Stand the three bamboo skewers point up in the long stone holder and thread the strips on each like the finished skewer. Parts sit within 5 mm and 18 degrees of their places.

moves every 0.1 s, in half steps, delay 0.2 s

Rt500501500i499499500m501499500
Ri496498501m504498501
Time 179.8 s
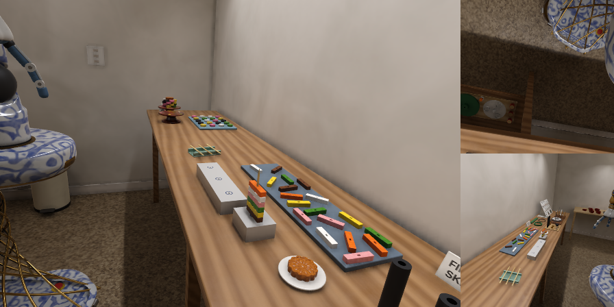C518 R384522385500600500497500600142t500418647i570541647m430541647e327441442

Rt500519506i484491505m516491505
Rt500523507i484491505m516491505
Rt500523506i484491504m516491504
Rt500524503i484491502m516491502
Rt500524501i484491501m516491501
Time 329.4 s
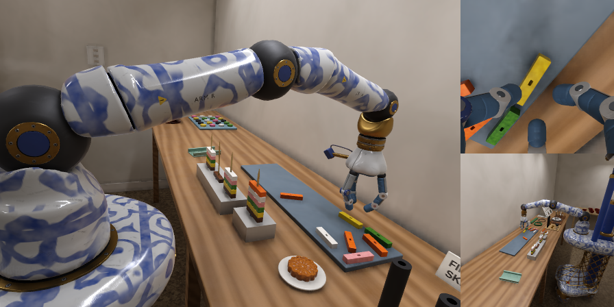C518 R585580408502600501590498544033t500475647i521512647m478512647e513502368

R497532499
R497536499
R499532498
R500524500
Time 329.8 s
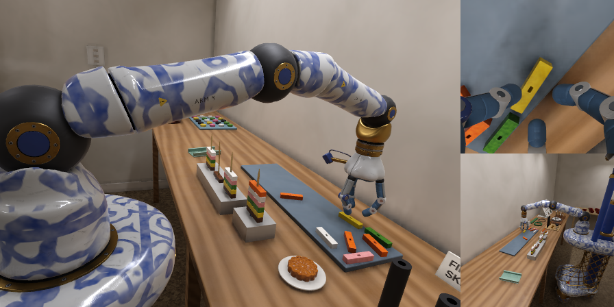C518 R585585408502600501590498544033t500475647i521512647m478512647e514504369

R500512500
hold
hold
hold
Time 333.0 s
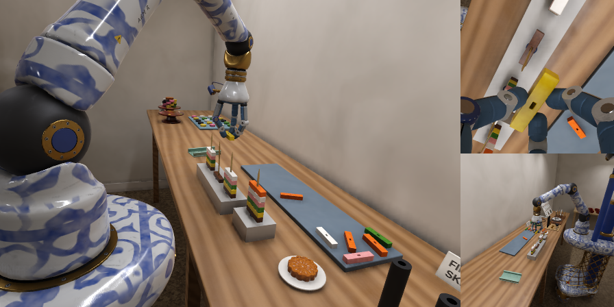C518 R500549447498600499594503533018t500481647i514509646m486509646e468460378

hold
hold
R491500503
R480502504
R475502506498500501500
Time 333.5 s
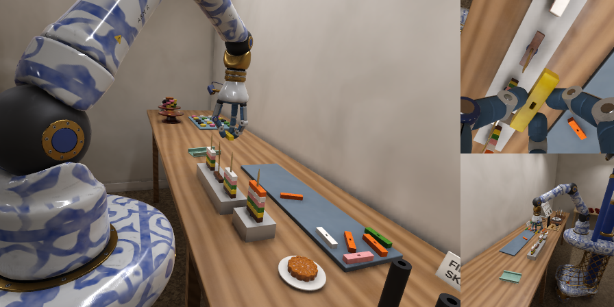C518 R500549447497600499594503533018t500481647i514509646m486509646e467459378

R477502506
R484506503m502498498
R494510500501500502500
R498512501
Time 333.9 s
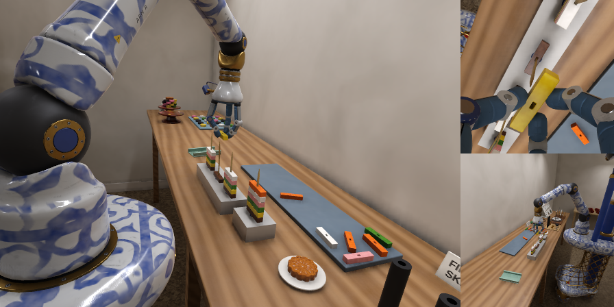C518 R495550448497600498594503533018t500481647i514509646m486509646e466459379

R500514500
R500520500
R502526499
R502546499
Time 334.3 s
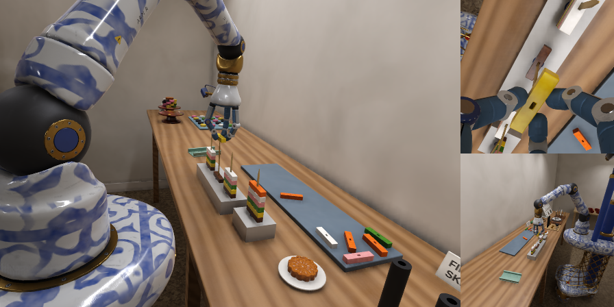C518 R494554448496600498594504533018t500481647i514509646m486509645e466460380

R502568499
R504580499
R504578499
R501564497
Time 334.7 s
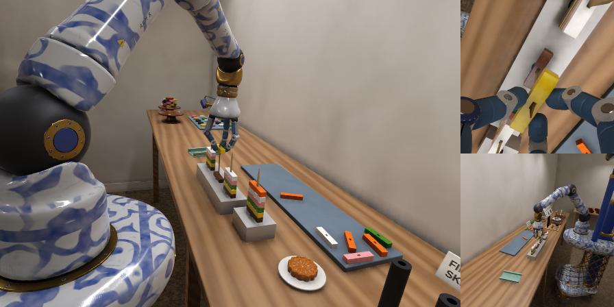C518 R495565448496600498594504533018t500481647i515509646m486509645e469465384

R502546499
R500524500
hold
hold
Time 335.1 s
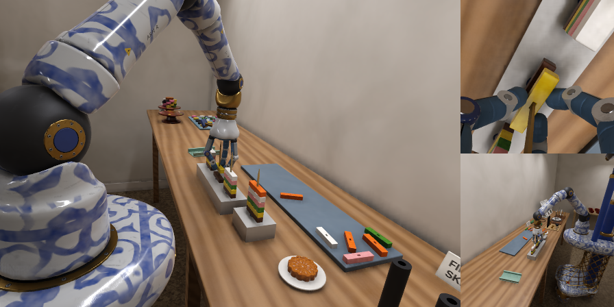C518 R495578448496600498594504533018t500481647i514509646m486509645e471469387

hold
Rm502498499
R500502500t500501499i500499500m499499500
Rt500497499i504502500m495502501
Rt500494500i507503501m492503502
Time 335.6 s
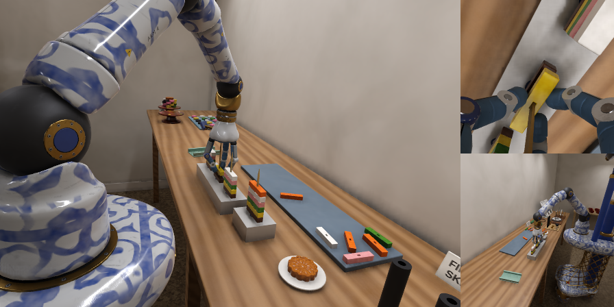C518 R495578448496600499594504533019t500481647i515509646m486509645e471469387

R499496498t500494500i507504501m493504501
R499490498i505502501m495502501
R500476500t500499500i502501500m498501500
R502458499500496500500
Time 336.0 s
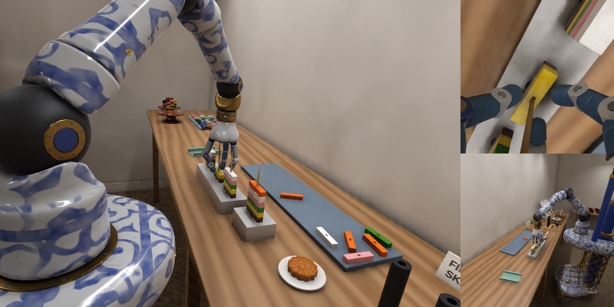C518 R495577448496600499594504533033t500475647i521512646m479512647e471468387

R500430500500486500500
R500406500499474498500
R504390499499462498500
R515392495500456500500
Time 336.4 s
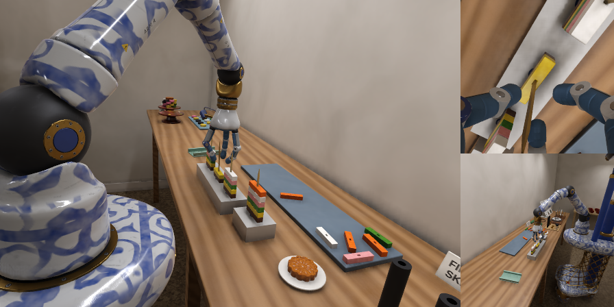C518 R495563448497600499591503542034t500475647i522512646m478512647e469463382

R553426489500454500500
R591470483500452500500
R605516480500452500500
R604548478500454500500
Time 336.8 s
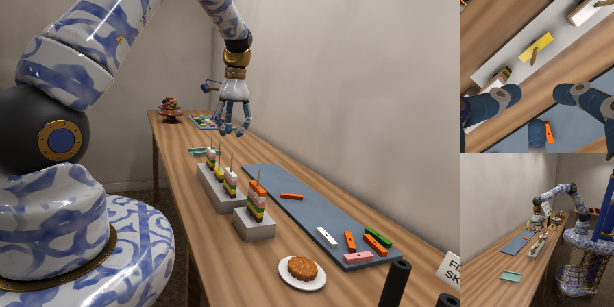C518 R506547446499600498571502570034t500475647i522512646m478512647e472461377

R598566478502458499500
R592574480502458499500
R590578481501458497500
R589578483501458497500
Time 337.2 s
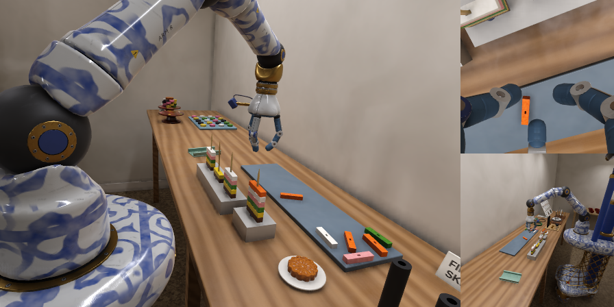C518 R528560441499600499544502590034t500475647i522512646m478512647e486470378

R583572483502462499500
R575562484502466499500
R555546488501474497500
R534530493501484497500
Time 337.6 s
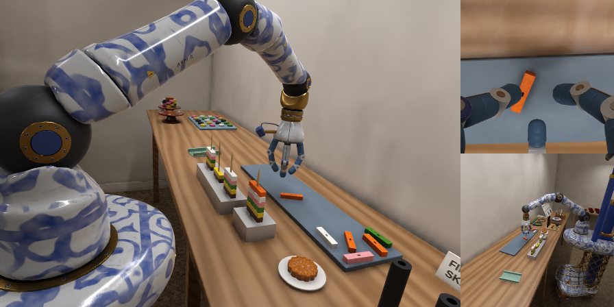C518 R546575438499600499517501599034t500475647i522512646m478512647e498484379

R516516497
R506504500502498499500
hold
hold
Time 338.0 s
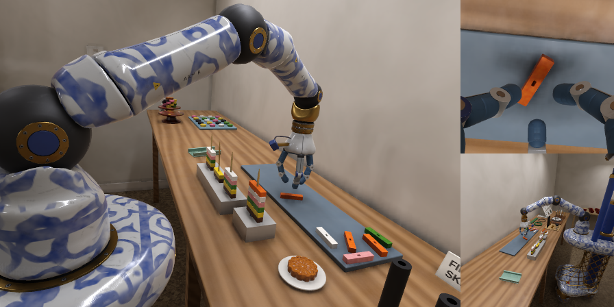C518 R551580437500600500509500600034t500475647i522512646m478512647e501489379

R498512501
R496526501
R496534501
R497534499
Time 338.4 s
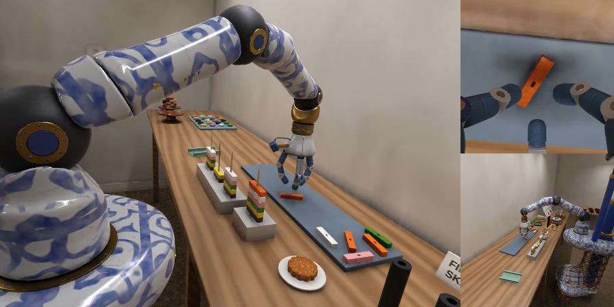C518 R550582437500600500509500600034t500475647i522512646m478512647e501490379

R497532499
R500526500
R501512502
R500502500
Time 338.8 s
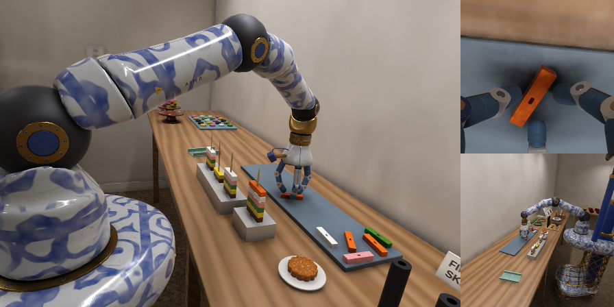C518 R550589437500600500509500600034t500475647i522512646m478512647e502493380

hold
hold
Rt500503500i498499500m502499500
Rt500505500i496498500m504498500
Rt500505500m504498500
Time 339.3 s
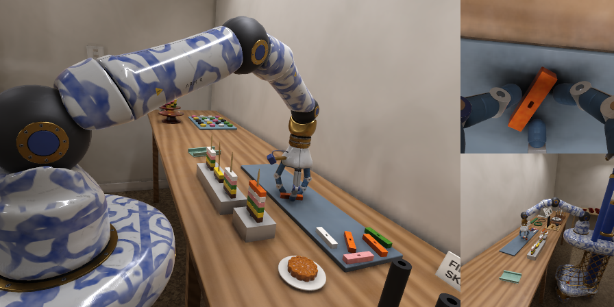C518 R550590437500600500509500600033t500476647i521512646m479512647e502493380

Rt500505500i496498500m504498500
Ri496498500m504498500
Rt500503499i497498499m503498499
R500496500i497498498m504497498
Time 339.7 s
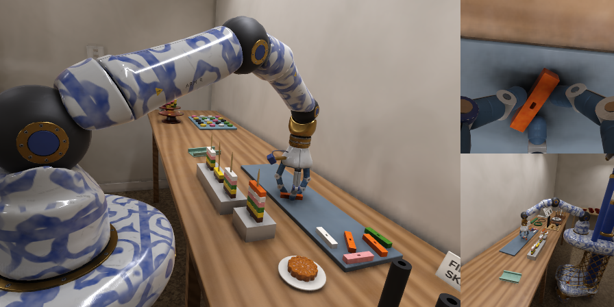C518 R550590437500600500509500600023t500481647i517510647m483510647e502493380

R498478501500498500500t500505498i496497498m504497498
R491456505500492500500
R466436518499470498500i498498500
R437428531497444499500
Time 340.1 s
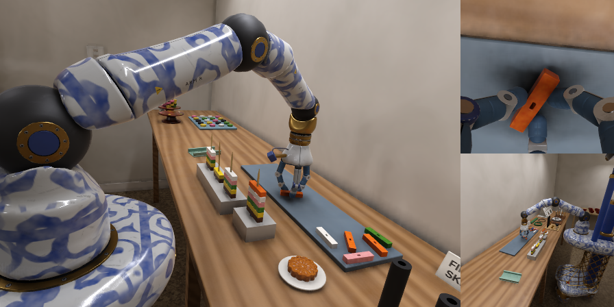C518 R549585438500600500507500600020t500482647i515510646m485510646e501490379

R415424543498426501500
R408426547498418501500i498497499m502497499
R405426550498412501500
R403428551497412499500
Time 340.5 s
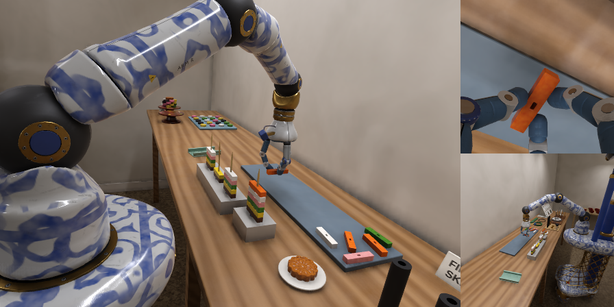C518 R533569446501600500457501590020t500482647i516510646m485510646e493479379

R401430552497412499500t500504499i497498499m503497499
R399436552498412501500
R396450555498412501500
R392464557498412501500
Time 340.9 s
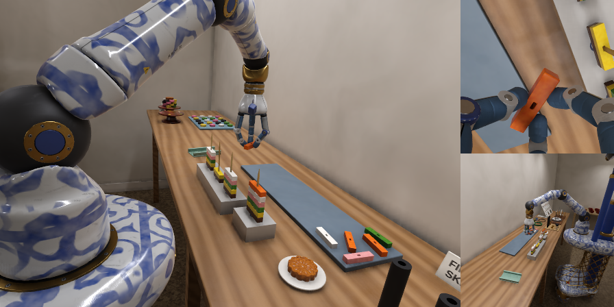C518 R511554457503600500410503544020t500482647i515510646m485510646e485473381

R394482554498416501500
R403494551500426500500
R427500539500444500500
R451502525500462500500
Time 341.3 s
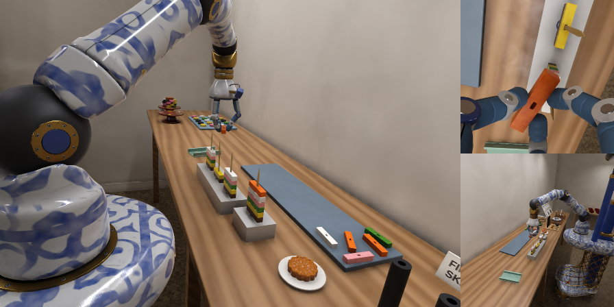C518 R489549469503600500401503484019t500482647i515510646m485510646e478474388

R477500512502482499500i498497498
hold
hold
hold
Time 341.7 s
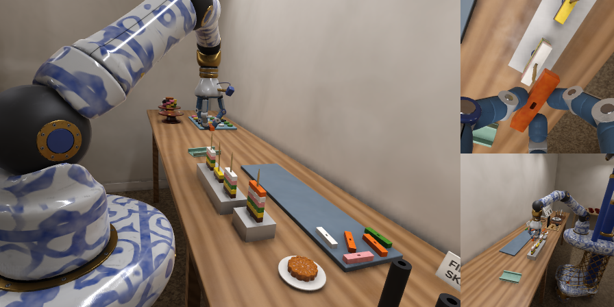C518 R482549472504600501406504467019t500482647i515510646m485510646e476475390

hold
R508500493
R515502489502498499500t500504498i499497499m503497498
R512506492
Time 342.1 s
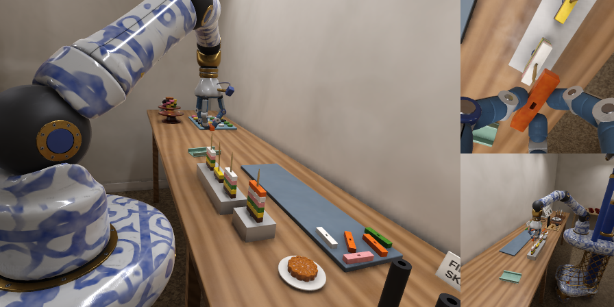C518 R483549471504600502406504467019t500482647i515510646m485510646e476475390

R503510497
R500512500
R501512497i497498499
R501516497
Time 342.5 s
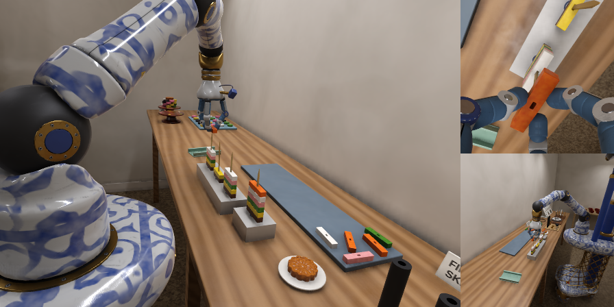C518 R484551471504600502406505467019t500482647i515509646m486509646e477474388

R500522500
R498540501
R498556501
R498554501
